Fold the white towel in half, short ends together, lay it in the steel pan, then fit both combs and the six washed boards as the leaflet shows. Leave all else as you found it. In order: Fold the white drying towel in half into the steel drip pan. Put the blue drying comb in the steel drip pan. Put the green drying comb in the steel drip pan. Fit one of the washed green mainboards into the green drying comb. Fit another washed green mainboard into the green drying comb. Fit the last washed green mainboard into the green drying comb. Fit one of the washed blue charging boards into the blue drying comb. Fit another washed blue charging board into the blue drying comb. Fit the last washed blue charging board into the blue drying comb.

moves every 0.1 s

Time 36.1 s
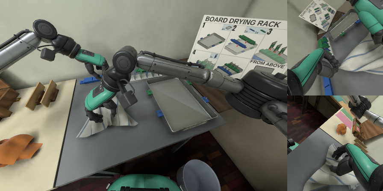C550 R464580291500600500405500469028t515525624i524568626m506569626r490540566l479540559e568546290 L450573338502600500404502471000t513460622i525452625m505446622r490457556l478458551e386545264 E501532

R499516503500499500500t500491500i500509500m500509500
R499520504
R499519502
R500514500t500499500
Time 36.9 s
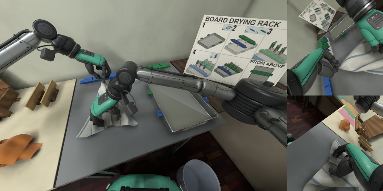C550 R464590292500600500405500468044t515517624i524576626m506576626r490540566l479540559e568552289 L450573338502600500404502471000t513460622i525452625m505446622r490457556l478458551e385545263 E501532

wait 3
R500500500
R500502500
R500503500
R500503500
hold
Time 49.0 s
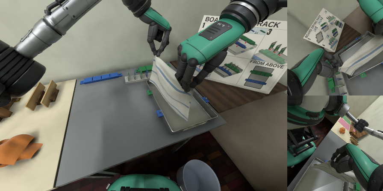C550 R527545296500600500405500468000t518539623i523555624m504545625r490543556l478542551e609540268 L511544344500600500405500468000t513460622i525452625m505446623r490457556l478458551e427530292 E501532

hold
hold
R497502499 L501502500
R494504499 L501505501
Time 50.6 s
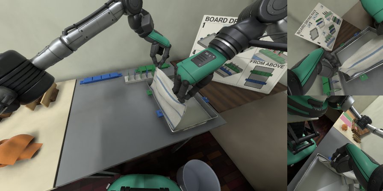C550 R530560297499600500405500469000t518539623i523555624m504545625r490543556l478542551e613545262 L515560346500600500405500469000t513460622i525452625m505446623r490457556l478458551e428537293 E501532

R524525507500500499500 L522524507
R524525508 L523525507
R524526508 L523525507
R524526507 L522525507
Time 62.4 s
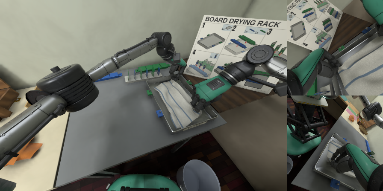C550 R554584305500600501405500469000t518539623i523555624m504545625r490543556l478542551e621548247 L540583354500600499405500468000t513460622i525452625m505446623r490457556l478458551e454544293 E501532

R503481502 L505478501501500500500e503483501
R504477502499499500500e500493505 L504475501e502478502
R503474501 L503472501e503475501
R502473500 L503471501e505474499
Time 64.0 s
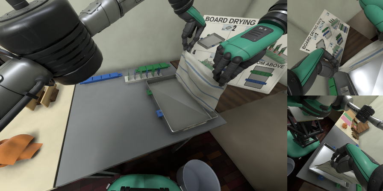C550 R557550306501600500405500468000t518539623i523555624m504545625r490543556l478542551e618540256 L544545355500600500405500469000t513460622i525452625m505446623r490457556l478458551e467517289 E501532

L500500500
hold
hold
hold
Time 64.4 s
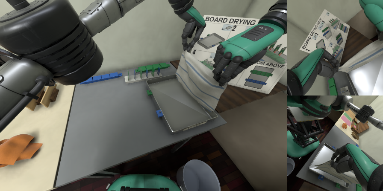C550 R557549306500600500405500468000t518539623i523555624m504545625r490543556l478542551e618540256 L544545355500600500405500469000t513460622i525452625m505446623r490457556l478458551e467517289 E501532

hold
hold
hold
hold
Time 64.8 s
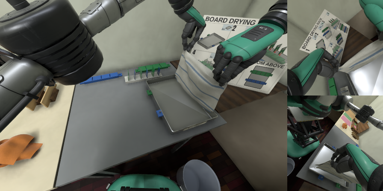C550 R557549306500600500405500468000t518539623i523555624m504545625r490543556l478542551e618540256 L544545355500600500405500469000t513460622i525452625m505446623r490457556l478458551e467517289 E501532

hold
hold
hold
hold
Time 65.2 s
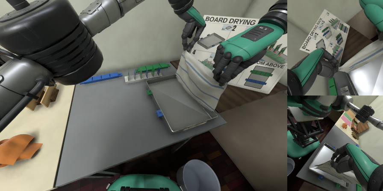C550 R557549306500600500405500468000t518539623i523555624m504545625r490543556l478542551e618540256 L544545355500600500405500469000t513460622i525452625m505446623r490457556l478458551e467517289 E501532

hold
hold
hold
hold
R496500498 L497499499
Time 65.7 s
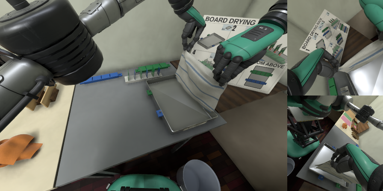C550 R557549306500600500405500468000t518539623i523555624m504545625r490543556l478542551e618540256 L544545355500600500405500469000t513460622i525452625m505446623r490457556l478458551e467517289 E501532

R492500497 L492499497
R485501495 L485500495e470498507
R478501492 L478501492e461497508
R471502490500501501500 L471501489e455498507
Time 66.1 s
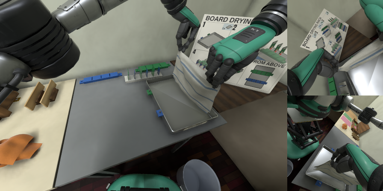C550 R549550303500600500405500468000t518539623i523555624m504545625r490543556l478542551e617540257 L536545352500600501405500468000t513460622i525452625m505446623r490457556l478458551e455516291 E501532

R466502488 L466500487
R463502487 L464500486
R463502488 L463500487
R464503488e490500514 L464500487499500500500
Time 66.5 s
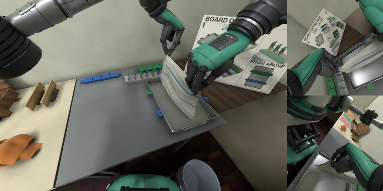C550 R536551299500600500405500469000t518539623i523555624m504545625r490543556l478542551e613542262 L523545347500600501405501468000t513460622i525452625m505446623r490457556l478458551e435517292 E501532

R465503487 L465500487
R469502489 L469500489499500500500
R475501491 L475500491e476500493
R483501494 L483499494
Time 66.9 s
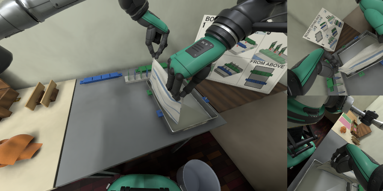C550 R522552294500600500405500469000t518539623i523555624m504545625r490543556l478542551e609542268 L509546342501600501405501468000t513460622i525452625m505446623r490457556l478458551e421518289 E501532

R490500496 L490498496
R496500498 L496500498
hold
hold
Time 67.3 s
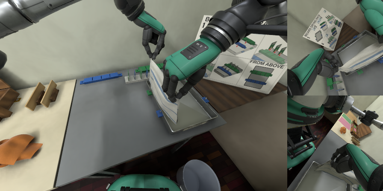C550 R520552293500600500405500469000t518539623i523555624m504545625r490543556l478542551e607542269 L507546342500600500405500468000t513460622i525452625m505446623r490457556l478458551e418518288 E501532

hold
hold
hold
R500501500
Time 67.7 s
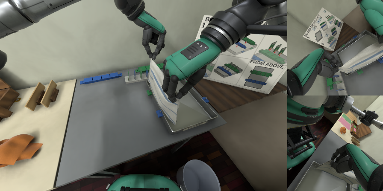C550 R520552293500600500405500469000t518539623i523555624m504545625r490543556l478542551e608542269 L507546342500600500405500468000t513460622i525452625m505446623r490457556l478458551e418518288 E501532

R500503500
R501506499 L499500499
R502507499501500500500 L500500500
R505506501 L504503501
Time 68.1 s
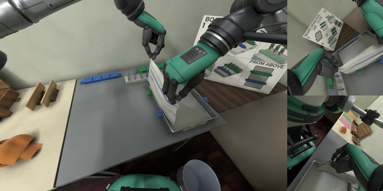C550 R520555293500600501405500469000t518539623i523555624m504545625r490543556l478542551e608543268 L507546342500600500405500468000t513460622i525452625m505446623r490457556l478458551e418519288 E501532

R509505502 L508506502
R512504503 L511507503
R513503504 L512507504
R514503504 L512508504
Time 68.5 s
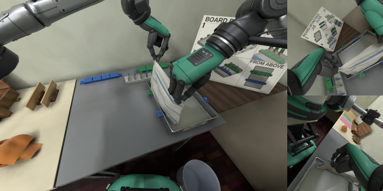C550 R525557294499600501405500469000t518539623i523555624m504545625r490543556l478542551e611544265 L511549343500600500405500468000t513460622i525452625m505446623r490457556l478458551e422520289 E501532

R513504504 L511509503
R510508504 L510511503
R508514504 L508513504500500500500
R510518504500500499500 L511517504
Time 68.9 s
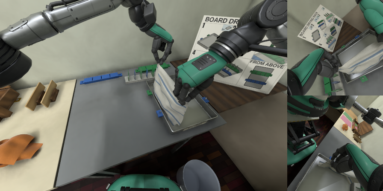C550 R530562297499600501405500469000t518539623i523555624m504545625r490543556l478542551e613545261 L516555345500600500405500468000t513460622i525452625m505446623r490457556l478458551e426522291 E501532

R514519505 L515520506e513505504
R518519506 L519522507
R520520507 L522523508
R521520508 L523524507
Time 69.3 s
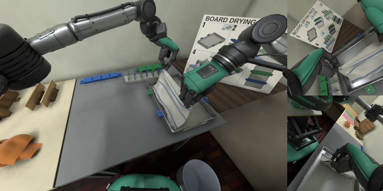C550 R538570299500600500405500469000t518539623i523555624m504545625r490543556l478542551e616547256 L525564348500600499405500468000t513460622i525452625m505446623r490457556l478458551e433525293 E501532

R521520508e507499487 L522525507
R521520507e507498487 L522524508
R520520507 L523524508
R520520507 L523524508
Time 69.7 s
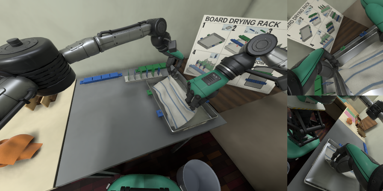C550 R545578303500600500405500469000t518539623i523555624m504545625r490543556l478542551e619547251 L533574351500600499405500468000t513460622i525452625m505446623r490457556l478458551e444530294 E501532

R520519507 L522524508
R516517505 L518521506
R512514504 L513517504
R507510502 L508512502
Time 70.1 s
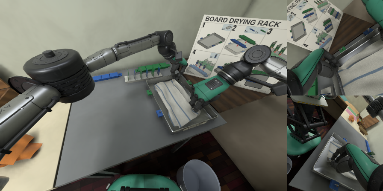C550 R553586305500600500405500469000t518539623i523555624m504545625r490543556l478542551e620548248 L541584354500600499405500468000t513460622i525452625m505446623r490457556l478458551e455535293 E501532

R503506501 L504507501
R501503500 L502503501
hold
hold
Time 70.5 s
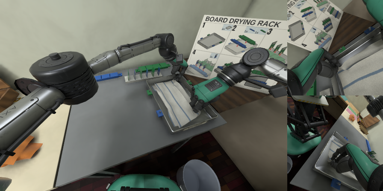C550 R554587305500600500405500469000t518539623i523555624m504545625r490543556l478542551e621548247 L542585355500600500405500468000t513460622i525452625m505446623r490457556l478458551e457536293 E501532

hold
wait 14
Rt498507498i499498500m502499498r500499502l500500501 Lt503495498i498504498m500499500r500501502l500501501
Rt497498500i500504501m502509500r500499504l501497503 Lt502503501i499493501m501494502r500501503l501501503
Rt497492502i500508501m502516501r500498508l501498505 Lt502509502i500485501m501491502r500502508l501502507
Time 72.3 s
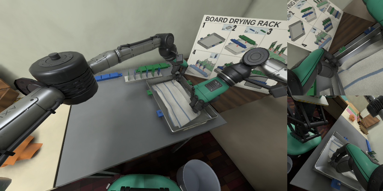C550 R553587305500600500405500469000t519540623i523556625m505547625r490542557l478541552e621548247 L542585355500600500405500468000t513460622i525452625m505446622r490458557l478459551e457536293 E501532

Rt496490502m501516501l500499504 Lt502511503i500484501m501490503r500501505l500501505
Rl500500503 Li500490500m501490503
Rm500504500r500500502 Lt500503501i499497500m501489504r500500502l500500502
Rt500499500r500500502l500500502 Lm500489504l501501502
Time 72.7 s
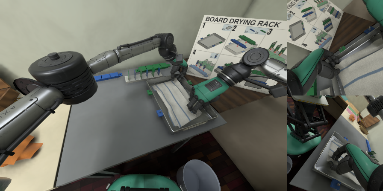C550 R554587305500600500405500469018t515530625i523563625m507564625r490540565l479539557e621548247 L542585355500600500405500468016t515470625i524436626m506442624r490459563l478461557e457536293 E501532

R500499500m500499500 L501499500m500489504r500500502l501500502
R500492500l500500502 L501493500m500489503r500500502
R500483500 L501483500m500489502l500500501
R500470500 L501470500e501482499
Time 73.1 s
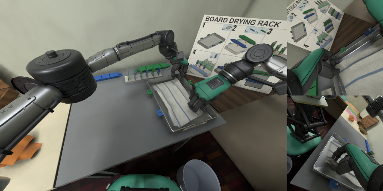C550 R553584305500600501405500469018t515530624i523563625m507563625r490540566l478539559e621547247 L542582355500600500405500468021t515470625i523436626m506431627r490460566l479461559e456535293 E501532

R501460500t500499500i500501500m500501500 L497461499t500501500i500499500m500501499
R503458502 L488465499500495500500t500507500i500493500m500499499
R505464505500501501500 L479478500500489500500t500513500i500488500m500494499
R508476508502506505500 L471489501500485500500t500517499i500484499m500488499
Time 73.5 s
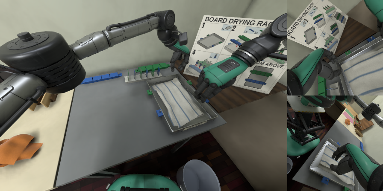C550 R555567307499600501405500469020t515529625i523564625m507564625r490540566l478539559e620544251 L538568355500600500408500461032t515476625i523430626m506428626r490460566l478461560e450527294 E501532

R511489511505511509500 L466496500499483500500t500518499i500483499m500485499
R514498512506513511500 L464499499499481500500t500518500i500482500m500483500e460486497
R516500514506513511500 L464499499500481501500t500518500i500482500m500483500
R518502516506513510500 L464499499500482501500t500517499i500483500m500483500
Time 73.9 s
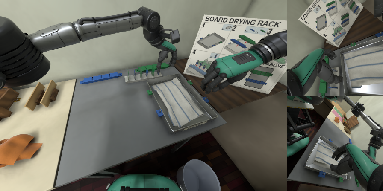C550 R560565312485598510402487486020t515529625i523564625m507564625r490540566l478539559e624542242 L523567354500600500422500438077t515499625i524407626m506407626r490460566l478461560e433521293 E501532

R518503516506514510500 L464499500500482500500t500513498i500488499m500486499
R517503516506514510500 L464499500499481500500
R516502515506513511500 L464498499499481501500m500497500e475489490
R517502515507513511500 L464499499500482501500e477490490
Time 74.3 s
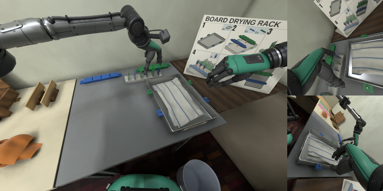C550 R566566320473594522404471504020t515529625i523564625m507564625r490540566l478539559e626538233 L507567354500600500442500418096t515512623i524395624m506394625r490460566l478461560e421517289 E501532

R517503516507513510500 L464499500500482500500e479491490
R516503516506513510500 L464499500499482500500
R516503516506513510500 L464499500499482501500
R516503515506513510500 L464499499500481501500
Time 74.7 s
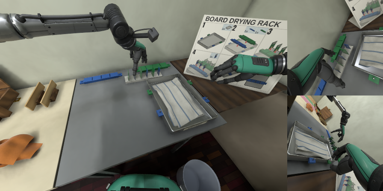C550 R573567328465586536412456519020t515529625i523564625m507564625r490540566l478539559e628534227 L491566354501600500467500406096t515512623i524395624m506394625r490460566l478461560e411514284 E501532

R515503514506513510500 L464499499500481501500
R512502511505510508500 L464498500500482501500e484496489
R508502507503506505500 L465498500500482501500e487494490
R504501503501503502500 L465499499500482500500
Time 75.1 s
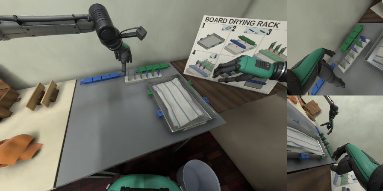C550 R578568333461579547422444528020t515529625i523564625m507564625r490540566l478539559e628533225 L476566354500600501494501400096t515512623i524395624m506394625r490460566l478461560e404513279 E501532

L464500500500482500500
L464499500500482501500
L464500500499482501500
L464505499499484501500e488500491
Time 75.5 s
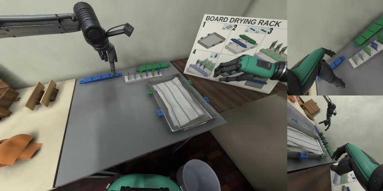C550 R579567333461579547422444529020t515529625i523564625m507564625r490540566l478539559e628532224 L460566353500600500521500402096t515512623i524395624m506394625r490460566l478461560e398513275 E501532

L462511500500488501500e486502489
L460520500500493500500
L460527499
L470522499
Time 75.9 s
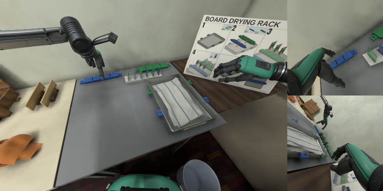C550 R579568333461579547422444529020t515529625i523564625m507564625r490540566l478539559e628532224 L445573353500600500533500406096t515512623i524395624m506394625r490460566l478461560e390517269 E501532

R500499500 L482513499
L492506499
hold
hold
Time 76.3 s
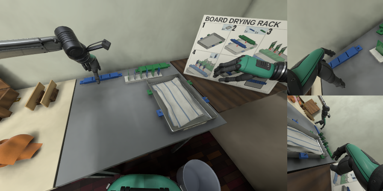C550 R579568333461579547422444529020t515529625i523564625m507564625r490540566l478539559e628532224 L438578353500600500533500406096t515512623i524395624m506394625r490460566l478461560e388520266 E501532

L500500500
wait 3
L499504502
L499509504500501500500
L498515506
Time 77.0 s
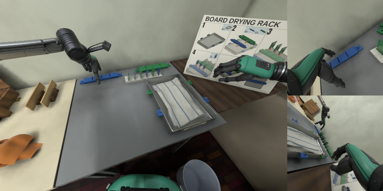C550 R579568333461579547422444529020t515529625i523564625m507564625r490540566l478539559e628532224 L438580354500600500532500405096t515512623i524395624m506394625r490460566l478461560e388520267 E501532

L497519507e503502504
L498518504e503503504
L500514500
L502510495
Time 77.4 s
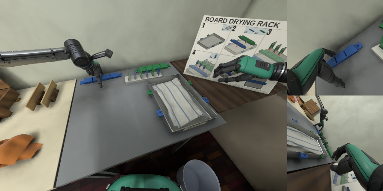C550 R579568334461579547422444529020t515529625i523564625m507564625r490540566l478539559e628533225 L437588356500600500532500405096t515512623i524395624m506394625r490460566l478461560e389522269 E501532

L503505491
L503502490
L502501492t500492502
L500500497t500487501i500501500
